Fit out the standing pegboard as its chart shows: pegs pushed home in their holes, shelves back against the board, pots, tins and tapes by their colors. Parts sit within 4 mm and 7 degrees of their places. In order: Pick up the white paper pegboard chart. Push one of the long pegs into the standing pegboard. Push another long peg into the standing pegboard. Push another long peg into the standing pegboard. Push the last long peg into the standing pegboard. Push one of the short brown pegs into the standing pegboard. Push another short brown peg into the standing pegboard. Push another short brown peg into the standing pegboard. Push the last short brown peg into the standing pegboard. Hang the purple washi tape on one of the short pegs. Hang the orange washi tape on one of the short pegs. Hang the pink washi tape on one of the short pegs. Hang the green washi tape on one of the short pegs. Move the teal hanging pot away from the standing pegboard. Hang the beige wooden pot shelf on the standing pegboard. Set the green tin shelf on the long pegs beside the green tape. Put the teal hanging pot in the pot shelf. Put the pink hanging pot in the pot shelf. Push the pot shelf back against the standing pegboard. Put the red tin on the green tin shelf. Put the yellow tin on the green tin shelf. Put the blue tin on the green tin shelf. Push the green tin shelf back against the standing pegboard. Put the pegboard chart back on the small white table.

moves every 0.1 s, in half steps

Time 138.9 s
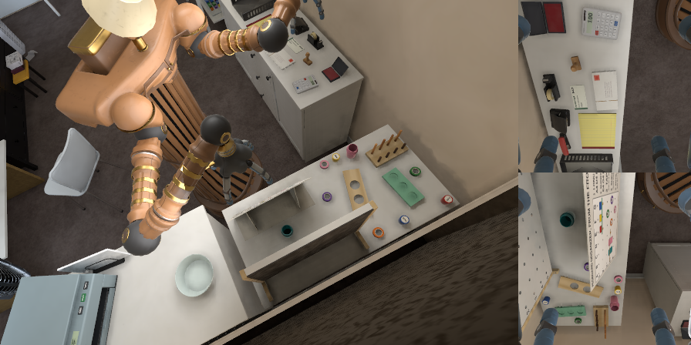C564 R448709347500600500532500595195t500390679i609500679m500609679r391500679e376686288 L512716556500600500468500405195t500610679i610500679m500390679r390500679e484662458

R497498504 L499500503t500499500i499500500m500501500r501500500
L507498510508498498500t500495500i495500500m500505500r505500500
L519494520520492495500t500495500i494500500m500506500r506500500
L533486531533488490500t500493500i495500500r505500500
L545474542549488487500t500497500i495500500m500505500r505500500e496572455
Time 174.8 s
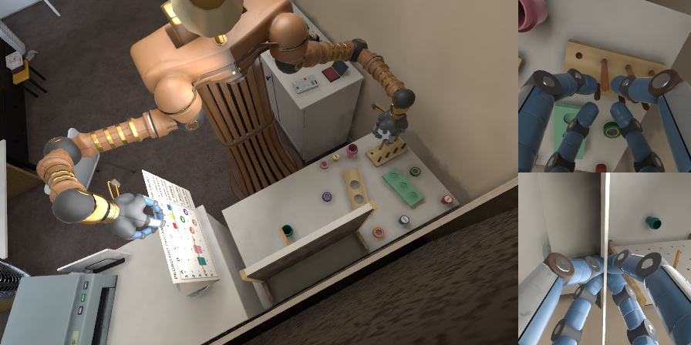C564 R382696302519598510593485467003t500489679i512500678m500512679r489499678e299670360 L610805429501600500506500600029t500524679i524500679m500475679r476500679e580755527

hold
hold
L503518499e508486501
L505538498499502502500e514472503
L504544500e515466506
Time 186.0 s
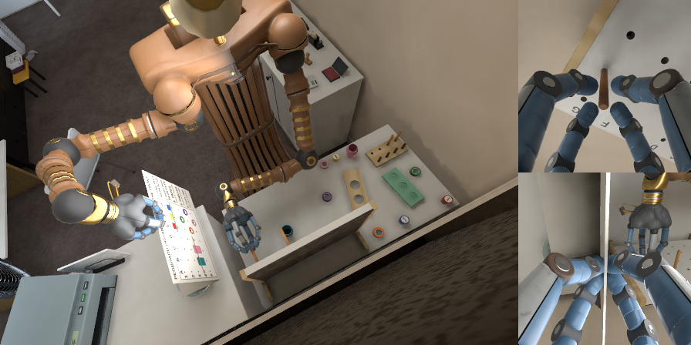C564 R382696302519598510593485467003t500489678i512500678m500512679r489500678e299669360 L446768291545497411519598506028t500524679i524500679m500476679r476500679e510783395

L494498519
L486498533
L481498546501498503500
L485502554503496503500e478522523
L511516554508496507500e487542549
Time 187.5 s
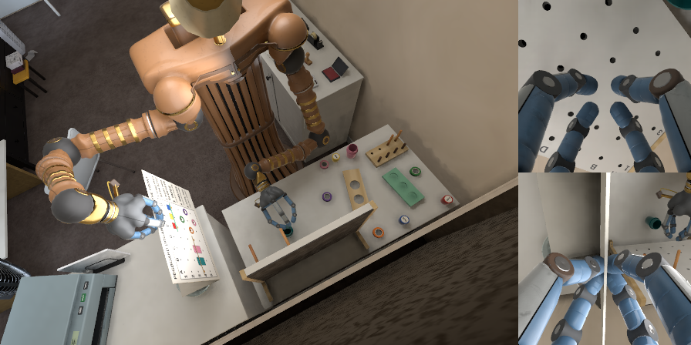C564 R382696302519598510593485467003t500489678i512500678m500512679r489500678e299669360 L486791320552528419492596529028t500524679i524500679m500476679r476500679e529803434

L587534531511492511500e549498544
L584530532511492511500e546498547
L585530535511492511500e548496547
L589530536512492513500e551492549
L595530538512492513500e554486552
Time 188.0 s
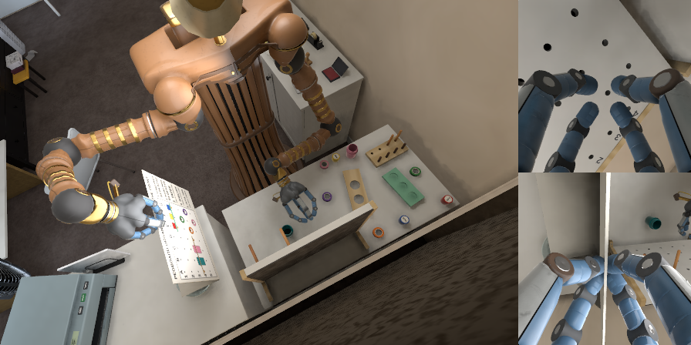C564 R382696302519598510593485467003t500489678i512500678m500512679r489500678e299669360 L510800329553542426480591537028t500524679i524500679m500476679r476500679e545801448

L596530541514492514500e555482555
L597528543514490514500e553480556
L596526545514490514500
L595524549514492514500
L594522551514492514500r499500500
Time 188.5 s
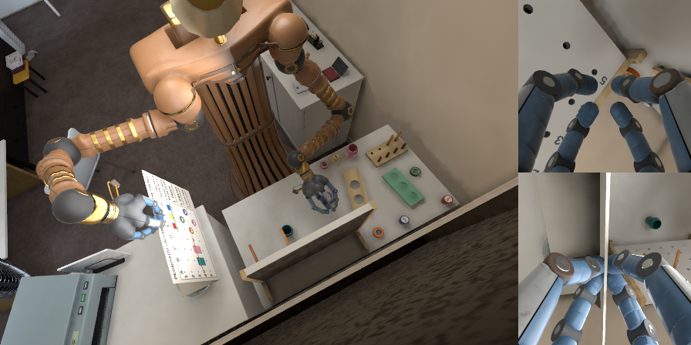C564 R382696302519598510593485467003t500489678i512500678m500512679r489500678e299669360 L536809342551556435466583545028t500524679i524500679m500476679r476500679e560795466

L595520553513490516500
L592518555513490516500
L591514558515492517500
L590510560515492517500e532466565
L590508565513490516500e530464564
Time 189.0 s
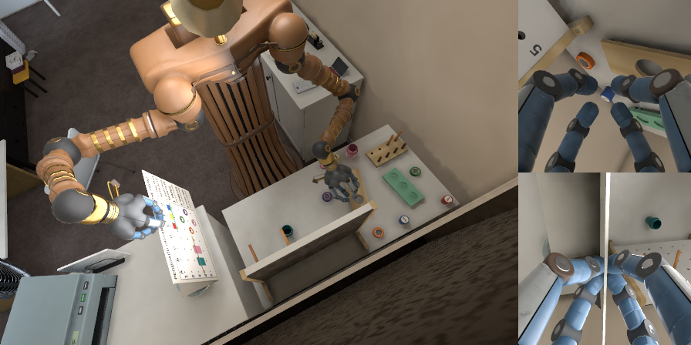C564 R382696302519598510593485467003t500489678i512500678m500512679r489500678e299669360 L561814357546571447450570551028t500524679i524500679m500476679r476500679e570786486

L587506568513490516500
L586502569515492517500
L583500572515492517500
L582496574515490517500
L579492577515490517500
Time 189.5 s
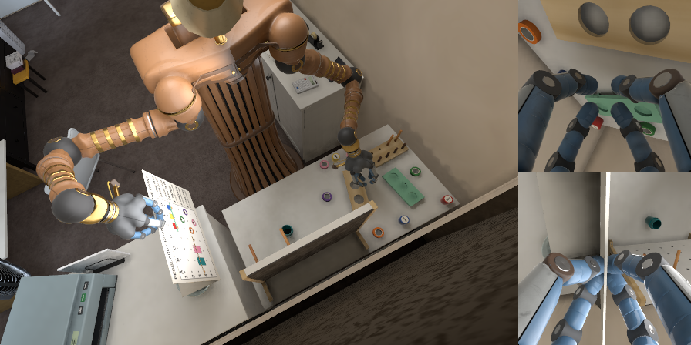C564 R382696302519598510593485467003t500489678i512500678m500512679r489500678e299670360 L581815375539582459437556554028t500524679i524500679m500476679r476500679e574777504

L575488580515490517500e515460549
L573486581515490517500e515458547
L570484582515490517500e514458545
L568482583514490519500
L564478586514490519500
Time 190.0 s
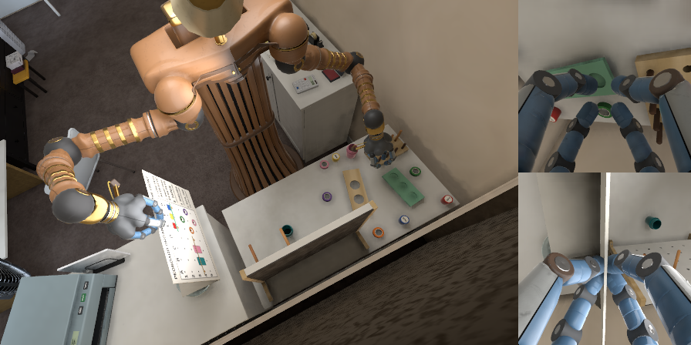C564 R382696302519598510593485467003t500489678i512500678m500512679r489500678e299670360 L602811400526593475424536554028t500524679i524500679m500476679r476500679e577766518

L561476589517490518500
L556474590517490518500e512454533
L556472590516490519500e513452531
L553474593516488519500e513456527
L549478593518488520500e514456523
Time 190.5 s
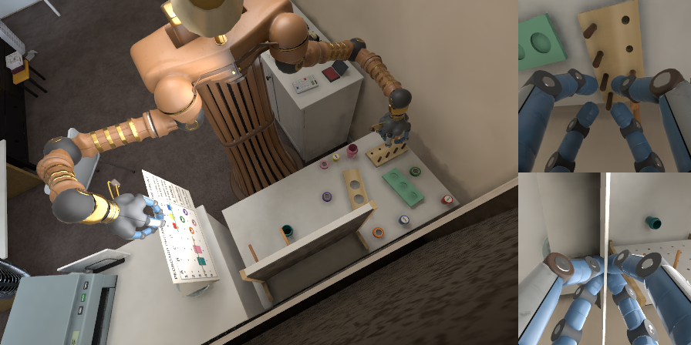C564 R382696302519598510593485467003t500489678i512500678m500512679r489500678e299670360 L617804425511599491414514549028t500524679i524500679m500476679r476500679e579755528

L537490573518488520500e521452513
Rt501518488i481489487r520506487 L525504549515490517500e528444505
L513510527511494511500e523458501
L504504510e512482496
Le503496497
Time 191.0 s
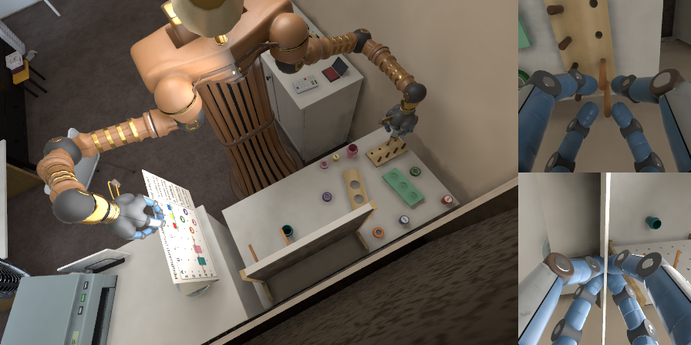C564 R383696302519598510593485467002t500489678i512500678m500512679r489500678e299670360 L621805434500600500410500545028t500524679i524500679m500476679r475500679e583745531

L497498501500500500500
L497500501
L502514501
L504534500
L504544500
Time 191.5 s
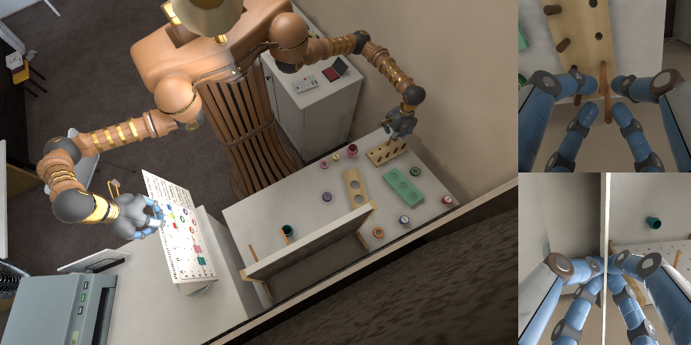C564 R382696302519598510593485467002t500489678i512500678m500512679r489500678e299670360 L622809434500600500410499545028t500524679i524500679m500476679r475500679e582746530

L502544501t500499500i499500500m500501500r501500500
L499528502t500495500i495500500m500505500r505500500
L499510502
Lt500495500i495500500m500505500r505500500
Lt500495500i495500500m500506500r505500500
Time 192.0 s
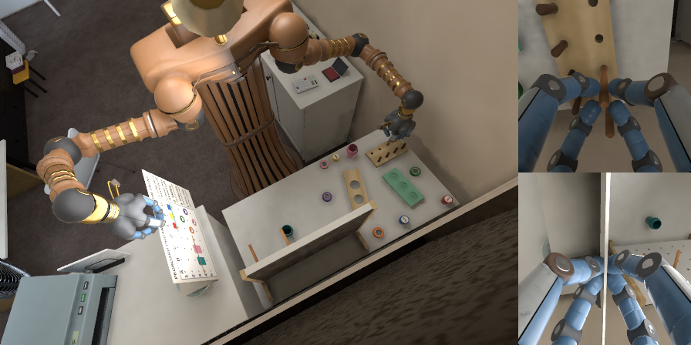C564 R382696302519598510593485467002t500489678i512500678m500512679r489500678e299669360 L622815434500600500410500544018t500518679i519500679m500481679r480500679e581749530

Lt500495500i495500500m500505500r505500500
Lt500495500i494500500m500506500r505500500
Lt500495500i494500500m500506500r505500500
Lt500499500i494500500m500501500r506500500
Lt500498499i497500498m500504498r502500499
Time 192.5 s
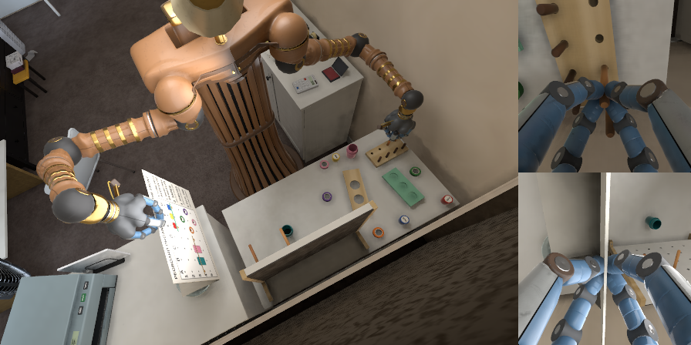C564 R382696302519598510593485467002t500489678i512500678m500512679r489500678e299670360 L622814434500600500410500544009t500514680i514500681m500485680r486500680e581749530

Lt500495497i493500495m500508495r506500496
Lt500494497i492500495m500509495r507500495
L499500502
hold
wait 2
L499498502
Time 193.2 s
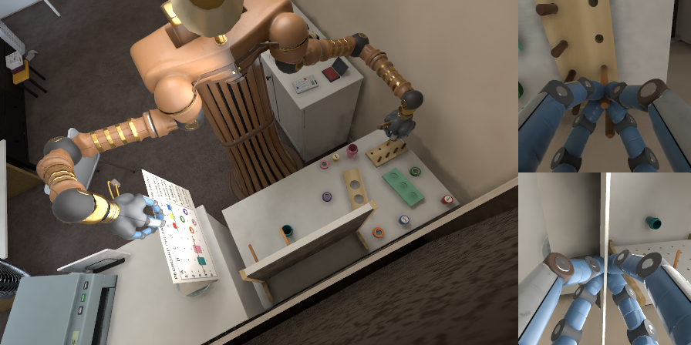C564 R382696302519598510593485467002t500489678i512500678m500512679r489500678e299670360 L622815434500600500410500544007t500513679i513500679m500486679r486500679e581749530

L499486502
L499470502e510482502
L499456502e512476503
L500448500499500497500e512476503
L496434488495502491500e511478500
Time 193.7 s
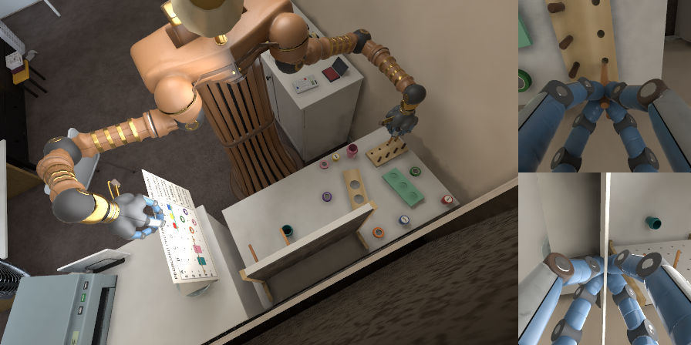C564 R383696302519598510593485467003t500489678i512500678m500512679r489500678e299670360 L622804433502600499410502545007t500513679i513500679m500486679r486500679e583745530

L497420471491506485500e514474497
L495430444489508478500e519480484
L490456418487510473500e524494469
L485482403484512470500
L482500400484514470500
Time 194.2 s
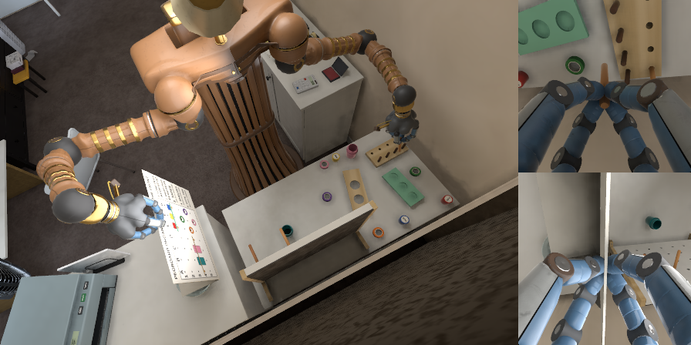C564 R382696302519598510593485467002t500489678i512500678m500512679r489500678e299670360 L620792413524596487418527551007t500513679i513500679m500486679r486500679e588742525

L476514400484514470500
L471520402484516470500e511532453
L465524406485516468500e506534453
L459526410483518467500e500538452
L449528413484520465500e497542454
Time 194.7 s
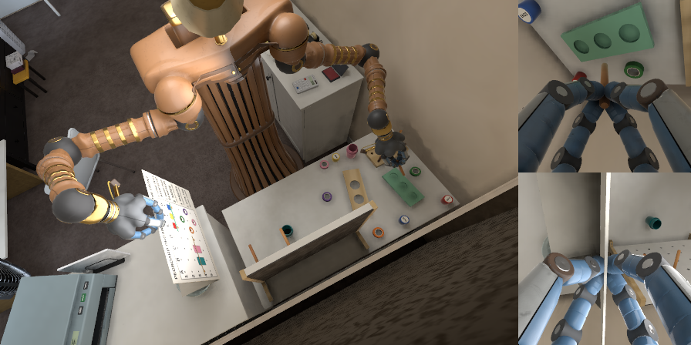C564 R382696302519598510593485467002t500489678i512500678m500512679r489500678e299669360 L612797386547583469439555556007t500513679i513500679m500486679r486500679e590751512

L441530416485520464500e494546452
L432526423485522464500e490544455
L423524430485524464500e487544458
L414522439485524462500e486542460
L408518450485524462500i493501496m501507496e488536461
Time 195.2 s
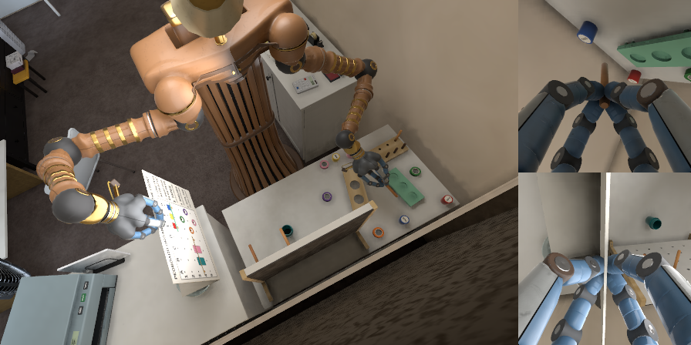C564 R382696302519598510593485467002t500489678i512500678m500512679r489500678e299670360 L593803365563558448474578557007t500513679i513500679m500486679r486500679e588762499

L400514459487526462500
L399510468489526463500
L398506476488526465500
Rt501518489i482489488m490482488 L396504484490524466500e493520458
L394502490490524466500e496516451
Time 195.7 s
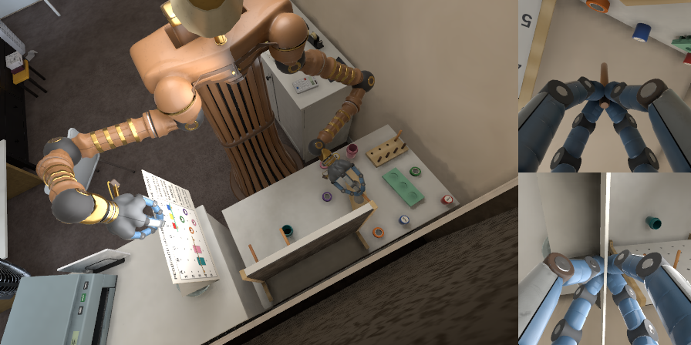C564 R382696302519598510593485467002t500489678i512500678m500512678r489500678e299669360 L564803357563530429515585550007t500513679i513500679m500486679r486500679e585770489

L396500490490524466500
L398496491493526465500
L401494490493526465500
L418494478493526465500
L444496462492524467500
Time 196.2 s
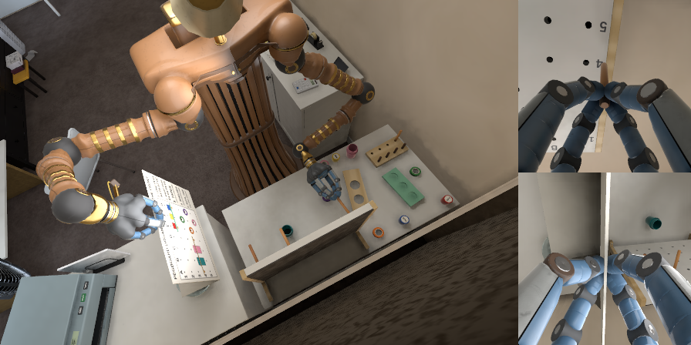C564 R382696302519598510593485467003t500489678i512500678m500512678r489500678e299669360 L538801351550505414553577536007t500513679i513500679m500486679r486500679e584773474

L475496462495518476500
L499498471496510488500
L506498485500504496500
L505498498501502498500i493500496m500507497
L503498503
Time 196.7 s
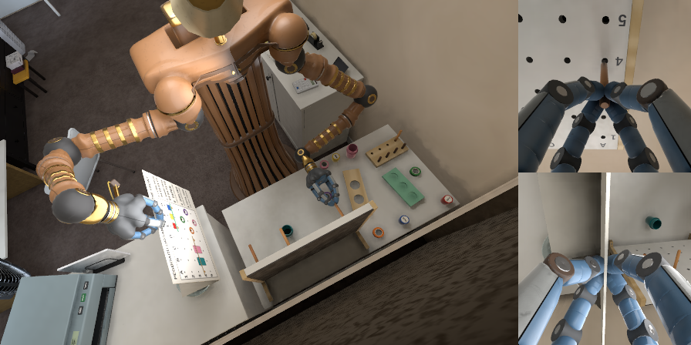C564 R382696302519598510593485467003t500489678i512500678m500512678r489500678e299669360 L536801345545499410562572531007t500513679i513500679m500486679r486500679e585772468

hold
Lt500496498i495500498m500505498r505500498
Li495500497
Lr505500497
L503498503i494500497
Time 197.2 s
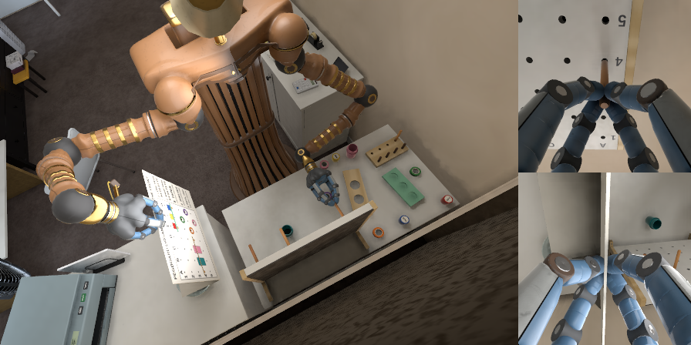C564 R382696302519598510593485467003t500489678i512500678m500512678r489500678e299669360 L537801345544500410562572530008t500513679i514500679m500486680r486500679e586771468

Lm499506497
hold
hold
L501500503498500499500
L503502499496502498500
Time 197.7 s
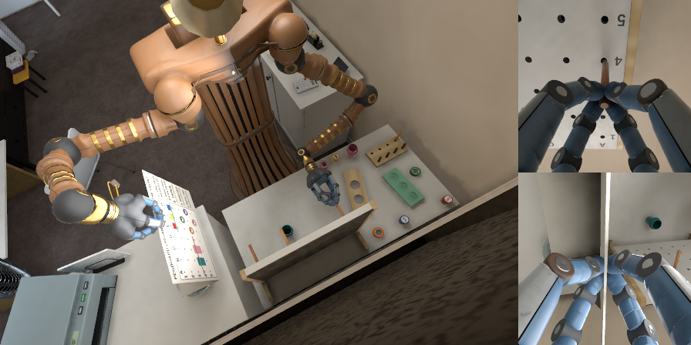C564 R382696302519598510593485467003t500489678i512500678m500512678r489500678e299669360 L537801345544499410563572530008t500513679i513499679m500486680r486500679e586771468

L503506497494504498500
L503508497494504498500
L504504495
L505500493
L506498491
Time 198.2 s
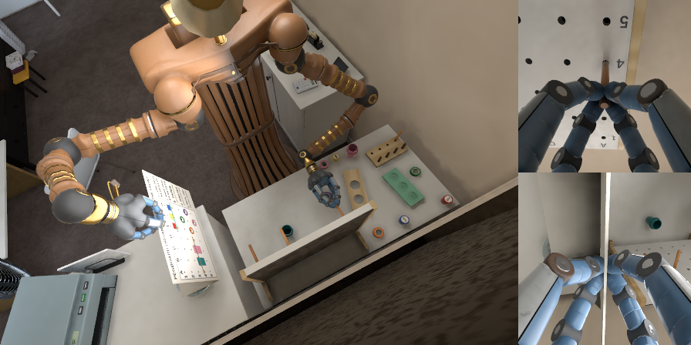C564 R382696302519598510593485467003t500489678i512500678m500512678r489500678e299669360 L538802343542496409564572526008t500513679i513499679m500486680r486500679e586771467

L507498492
L507498492
L505498493
L505500493
L505500493
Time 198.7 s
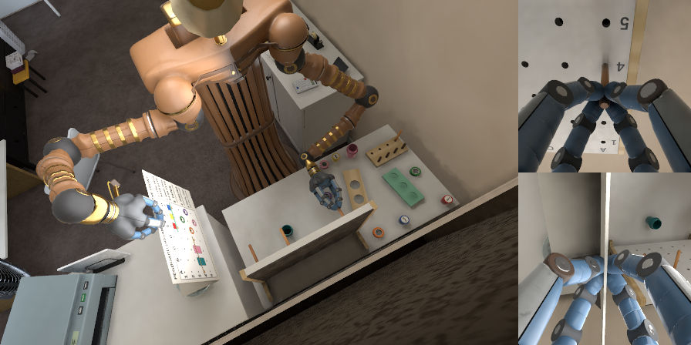C564 R382696302519598510593485467003t500489678i512500678m500512678r489500678e299669360 L539802340542496409564572527008t500513679i513499679m500486680r486500679e586771466

L506498491
L506498491
L507498494
L507498494
L504498495
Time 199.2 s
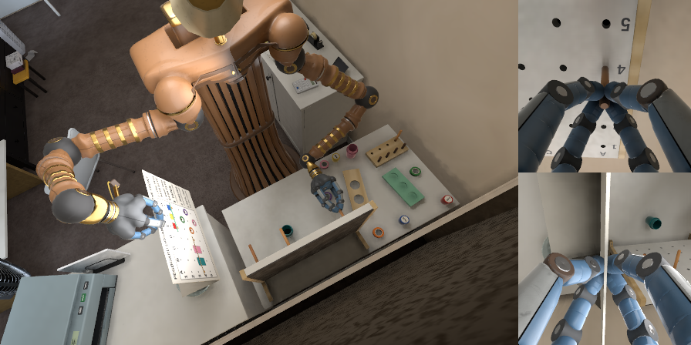C564 R382696302519598510593485467003t500489678i512500678m500512678r489500678e299669360 L541802338542496409564572526008t500513679i513499679m499486680r486500679e586771465

L503500499
Li495500498m501507497
Lt500495497i495500497m501507496r506500497
Li494500497m501508496
L501498503
hold
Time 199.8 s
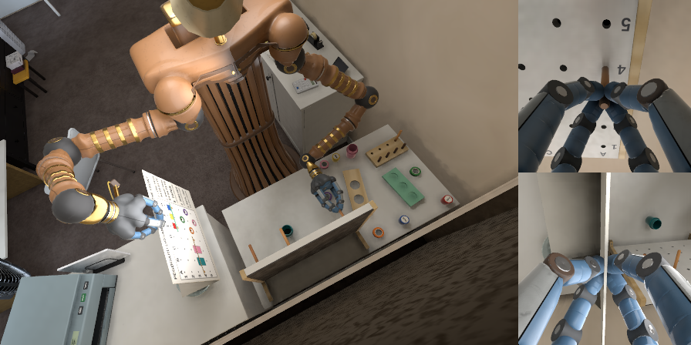C564 R382696302519598510593485467003t500489678i512500678m500512678r489500678e299669360 L541802338542496409564572526007t500513679i513499679m500486680r486500679e586771465

hold
L501500503
Lt500497498i496500498m500505497r504500498
Lt500499500i499500500m500501500r501500500
Lt500501500i501500500m500499500r499500500
Lt500501500i502500500m500498500r498500500
Lt500502499i502500499m500498499r498500499
Lt500503500i503500500m500497500r497500500
Lt500507500i507500500m500493500r493500500
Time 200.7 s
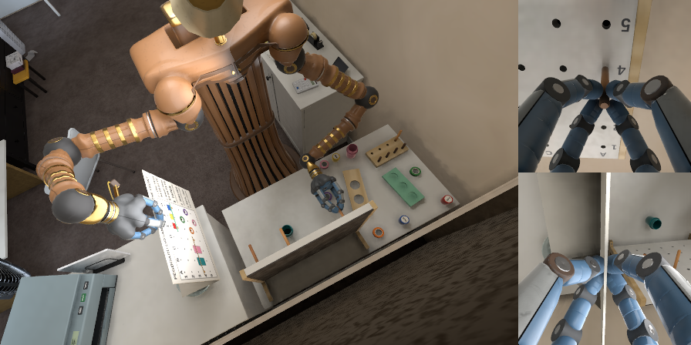C564 R382696302519598510593485467003t500489678i512500678m500512678r489500678e299669360 L541802337542496409564572526014t500517679i516499679m500483680r483500679e586771465

Lt500508500i508500500m500492499r492500500
Lm500494499r495500500
hold
Lm500499500
hold
L499498508
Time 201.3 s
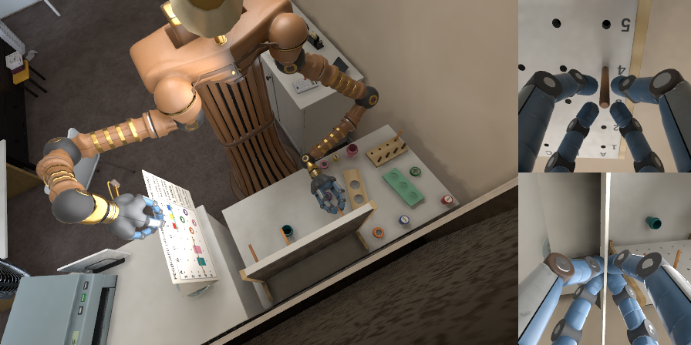C564 R382696302519598510593485467003t500489678i512500678m500512678r489500678e299669360 L541802338542496409564572526028t500524679i524499679m500476679r477500678e586771465

L491498522
L486498535
L485500543
L498502542498496504500
L531506534500486517500
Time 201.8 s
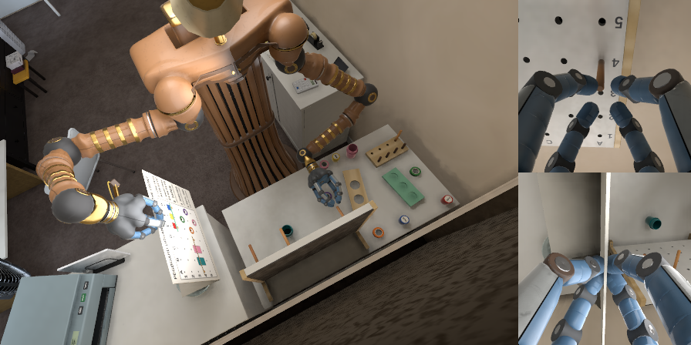C564 R382696302519598510593485467003t500489678i512500678m500512678r489500678e299669360 L539803347545497411561574528028t500524679i524499679m500476679r477500678e586771469

L562510527501476530500
L584514527502472538500
L592514533501470539500
L595512538503470540500
L593510542503470540500e495496556
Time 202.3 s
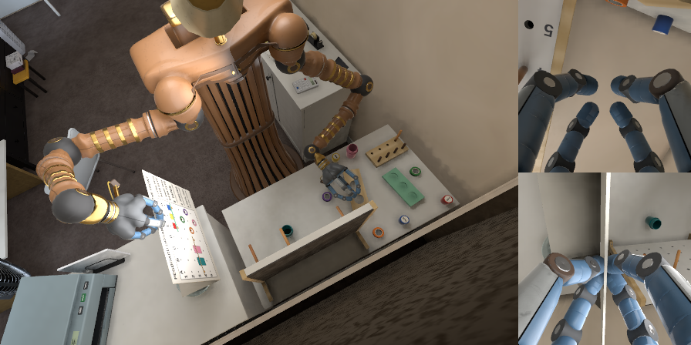C564 R382696302519598510593485467003t500489678i512500678m500512678r489500678e299670360 L563807356564519425522588541028t500524679i524499679m500476679r477500679e584773485

Rt500519488m490482489 L592508546504468538500e495494554
L590506549506468539500
L589504553506470539500
L586502559508470540500t500501500r499500500
L584502564507470542500e494484552
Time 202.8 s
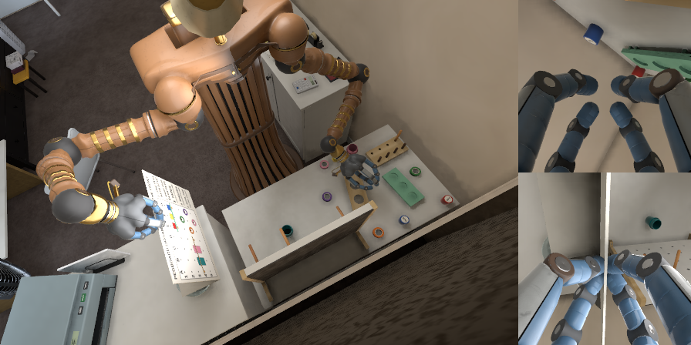C564 R382696302519598510593485467003t500489678i512500678m500512679r489500678e299670360 L588810370570548447476586546028t500524679i524499679m500476679r477500679e581770501

L581500567507470542500e498480549
L579498571510470541500e497480544
L576494574510470541500e496480542
L572492579510472541500e498478538
L568492583510472541500e500476537
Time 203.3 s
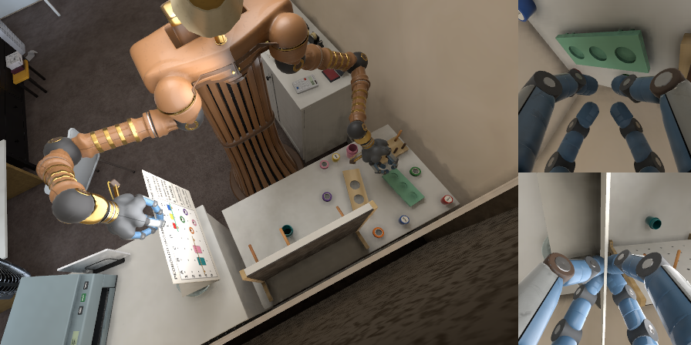C564 R382696302519598510593485467003t500489678i512500678m500512679r489500678e299670360 L608810391557576470434564539029t500525679i524499679m500476679r476500679e580764515

L563490584509472541500e502474531
L560486587509472541500e505472526
L557484588511474541500e505472524
L554484591512474539500e507472520
L551482592512474539500e510468519
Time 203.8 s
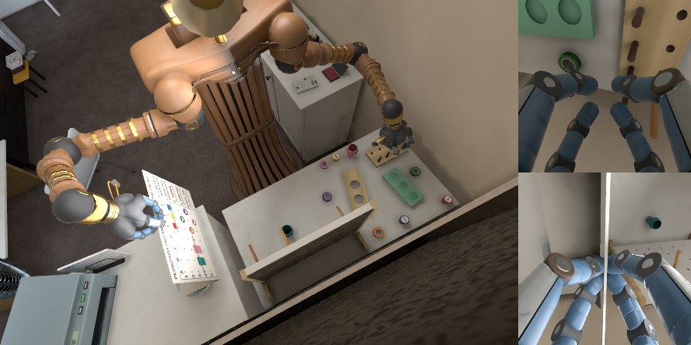C564 R382696302519598510593485467003t500489678i512500678m500512679r489500678e299669360 L623807416529595489408531523029t500525679i524499679m500476679r476500679e580757524

L548482595512476539500e511468515
L543482595512476539500e512468513
L538486589510478534500e511472511
L530496570507486525500
L517504548506492513500
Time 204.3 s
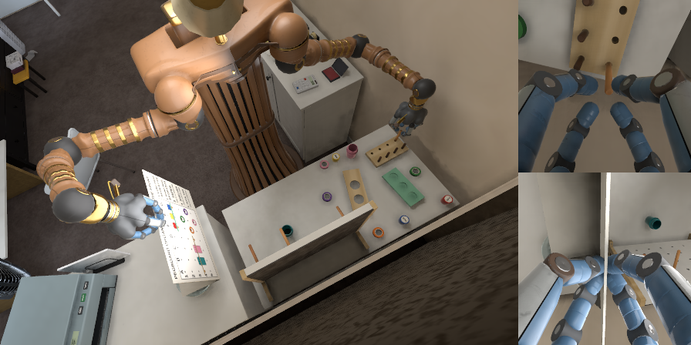C564 R383696302519598510593485467003t500489678i512500678m500512679r489500678e299670360 L632804438501600499400501507029t500525679i524499679m500476679r476500679e581750528

L507504525
hold
hold
hold
hold
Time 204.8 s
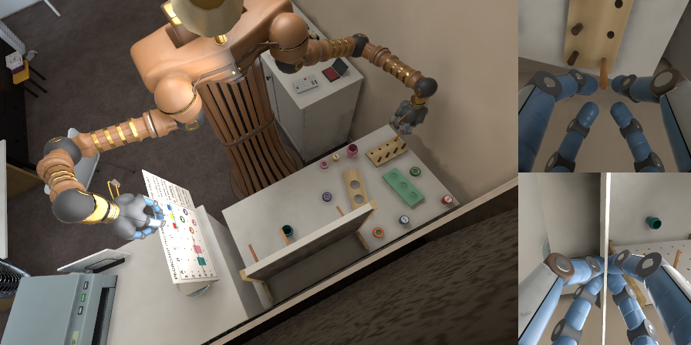C564 R383696302519598510593485467003t500489678i512500678m500512679r489500678e299670360 L633804440500600500400500506029t500525679i524499679m500476679r476500679e581750529

hold
L497500503
hold
hold
hold
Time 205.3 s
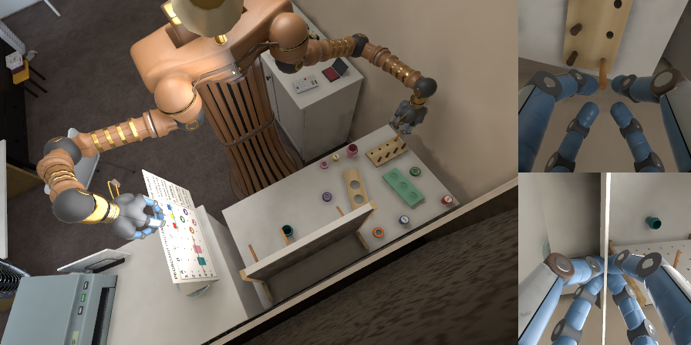C564 R383696302519598510593485467003t500489678i512500678m500512679r489500678e299670360 L632805440500600500400500506029t500525679i524499679m500476679r476500679e581750529

L502520501
L503540499
L503546499
L500538500t500497500i497501500m500502500r502500500e495512496
L498522504t500495500i495501500m500505500r504500500
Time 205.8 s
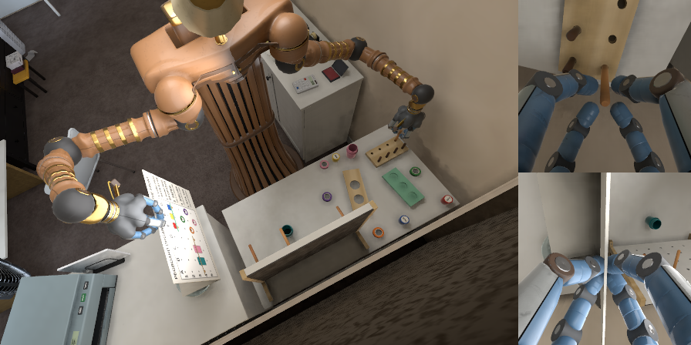C564 R383696302519598510593485467003t500489678i512500678m500512679r489500678e299670360 L633814439500600500400500506027t500523679i523500679m500477679r477500679e580753528

Li495500500r504500500
L497498501t500495500i494500500m500505500r505500500
Lt500495500i494500500m500505500r505500500
Rm490482488r519506488 Lt500495500i494500500m500505500r505500500
Lt500495500i494500499m500505500r505500500
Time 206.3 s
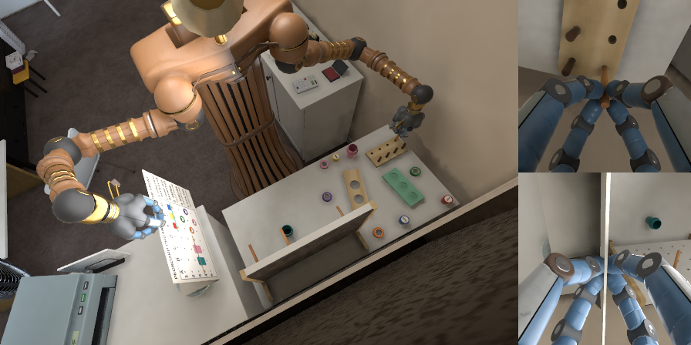C564 R383696302519598510593485467002t500489678i512500678m500512679r489500678e299670360 L633814439500600500400500506011t500515679i514500680m500484679r483500679e579754528

Lt500495500i494500499m500506500r505500500
Lt500497500i498500500m500503500r501500500
Lt500497498i494500497m500505497r505500497
Lt500496497i492500495m500507495r507500495
Li493500495
